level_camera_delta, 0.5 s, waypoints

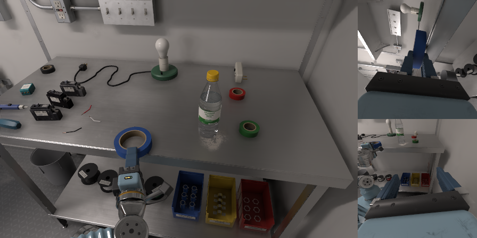R 162 411 -84, 12 21 97, 98 -17 -8, 94. L -143 469 389, -14 0 99, 0 100 0, 24. Camera 1382, -2 65 76, 100 3 0

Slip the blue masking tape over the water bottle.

R500500500 L524388530500510500476
